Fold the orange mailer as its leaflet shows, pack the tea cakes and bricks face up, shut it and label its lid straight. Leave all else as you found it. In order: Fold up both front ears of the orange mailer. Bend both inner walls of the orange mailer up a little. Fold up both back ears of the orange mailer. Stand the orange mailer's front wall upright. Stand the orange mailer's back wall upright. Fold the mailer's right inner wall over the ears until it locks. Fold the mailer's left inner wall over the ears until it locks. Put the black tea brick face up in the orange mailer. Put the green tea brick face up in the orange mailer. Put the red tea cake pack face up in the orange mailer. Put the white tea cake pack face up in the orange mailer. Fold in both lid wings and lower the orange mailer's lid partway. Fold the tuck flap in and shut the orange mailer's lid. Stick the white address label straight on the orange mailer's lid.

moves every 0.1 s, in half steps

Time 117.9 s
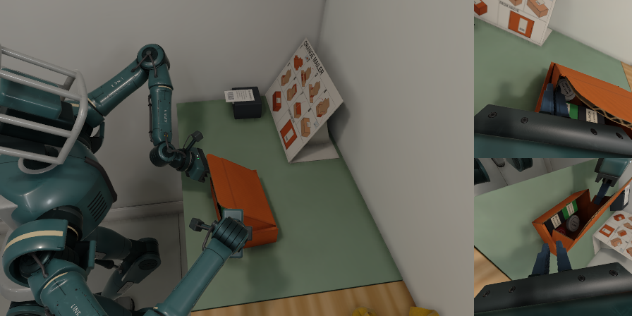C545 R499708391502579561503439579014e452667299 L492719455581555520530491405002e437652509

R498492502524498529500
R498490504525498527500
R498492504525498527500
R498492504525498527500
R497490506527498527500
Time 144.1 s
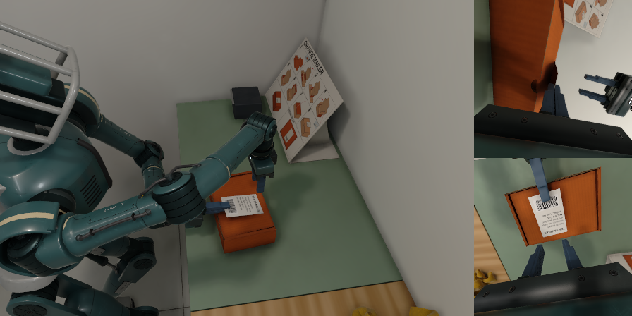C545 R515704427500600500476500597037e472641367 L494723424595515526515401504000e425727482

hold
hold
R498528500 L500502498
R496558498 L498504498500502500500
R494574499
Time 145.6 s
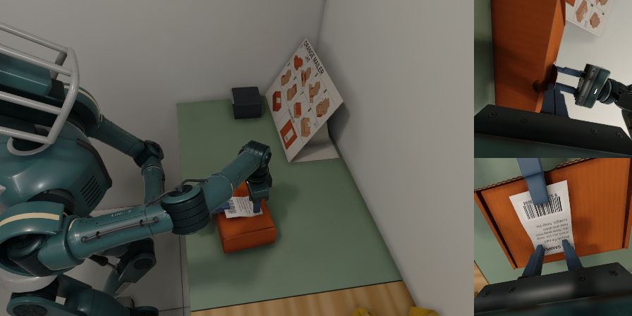C545 R513727427500600500476500597037e475651367 L494723424596515525515401504000e425727482

L500492500
L494490499
L477492493e485514492
L454494487e464530482
L429492482e444542470
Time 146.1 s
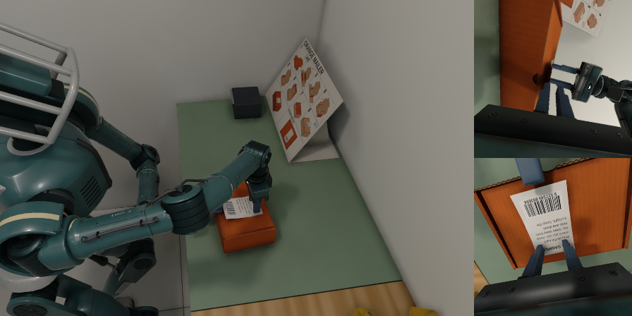C545 R513727427500600500476500597037e475651367 L487721422596515525515401504013e421730480

L421488479e440542467
L448492486e459526477
L483496496e485510492
hold
hold
hold
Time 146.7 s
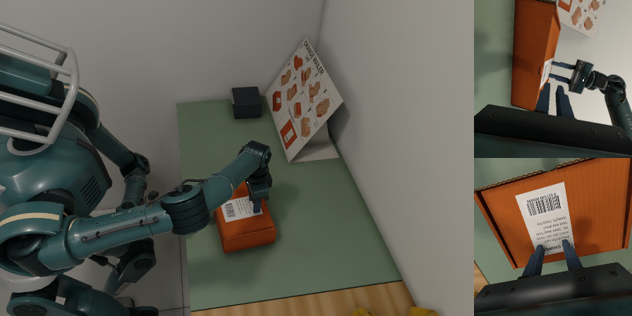C545 R513727427501600500476500597037e475651367 L478719419596515525515401504013e413736475

hold
L502502500
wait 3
R490492497 L493494543
R477478495 L484488586
R461480492 L478484607e472486604
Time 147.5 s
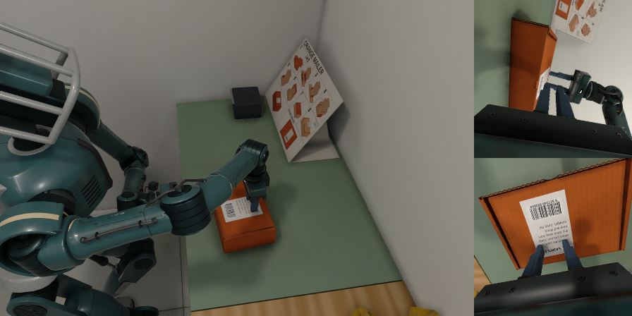C545 R510725427500600500476500597037e474649365 L476718431596515525515401504013e410736483

R452498489 L479484597e473478598
R467520490 L489488562
R485528496 L497496523
R496522498
L500502498
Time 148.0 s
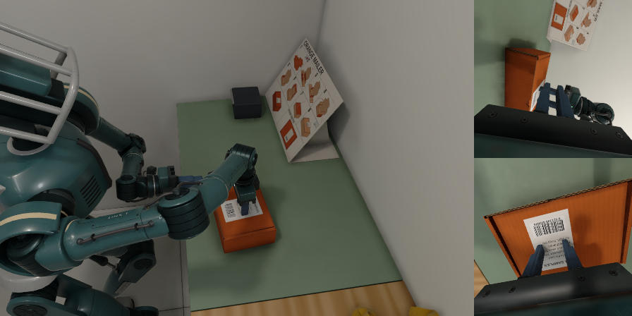C545 R504728425501600500476500597037e474647361 L474716442596515525515401504013e406733497

hold
hold
R490492497
R479478494
R463478490
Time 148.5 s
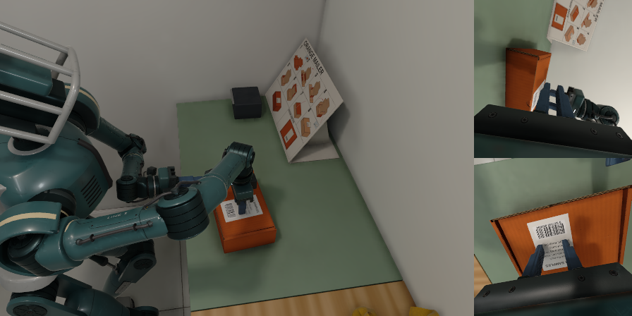C545 R501725424500600500476500597037e474645360 L474716441596515525515401504013e406733497

R450498488
R463518490
R483528496
R496522498
hold
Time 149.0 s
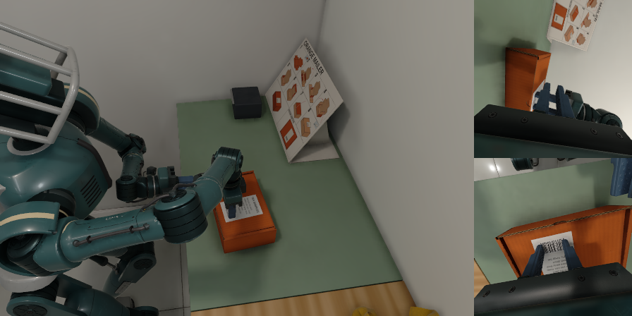C545 R495728423500600500476500597037e474643357 L474716441596515525515401504013e406733497

hold
R499470494 L500502500500500500540
R500434486500500500540 L500500500500500500540
R506420463500500500540e481452458 L500500500500500500537
R505432439500500500540
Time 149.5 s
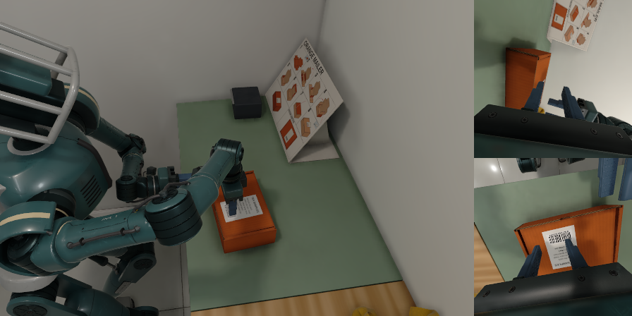C545 R495716417500600500476500597052e471637352 L474716441596515525515401504041e406733497

R509444424500500500533
R508450427
R505470455
R502490484
hold
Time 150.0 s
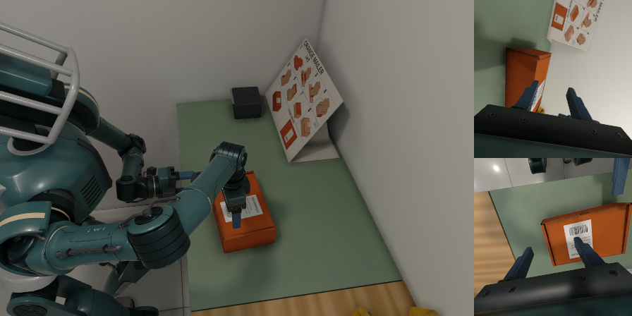C545 R497707405500600500476500597080e467632339 L474716442596515525515401504055e406733497

hold
hold
R500500500
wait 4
L498500500
hold
hold
hold
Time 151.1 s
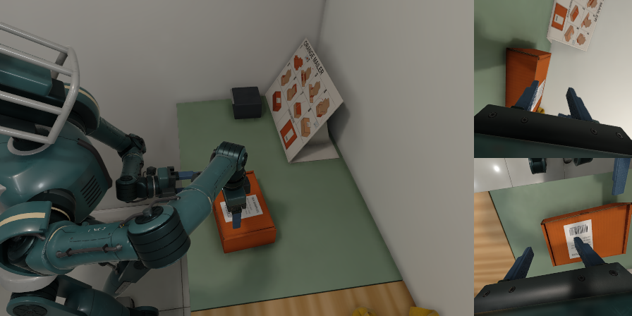C545 R497707405500600500476500597080e467632339 L474716441596515525515401504055e406733497

hold
hold
hold
hold
hold
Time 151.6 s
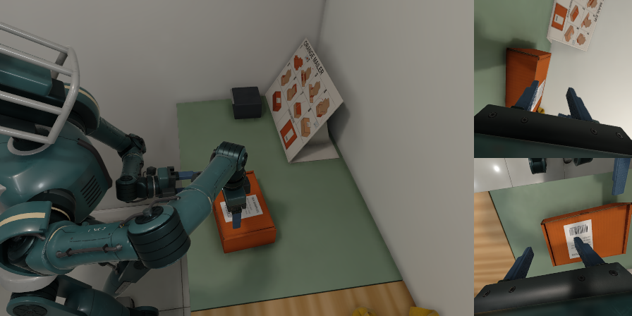C545 R497708405500600500476500597080e467632339 L474716441596515525515401504055e406733497

done
